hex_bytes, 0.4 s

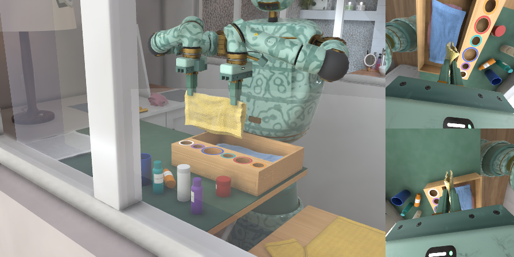R -1 290 1363, 0 100 1, 67 -1 75, 6. L 138 292 1238, 0 100 1, -67 1 -74, 5. Base. Camera 517, 0 30 95, 100 -1 0

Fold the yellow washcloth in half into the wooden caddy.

800800800800800800EF5800800800800800800F687119307FD
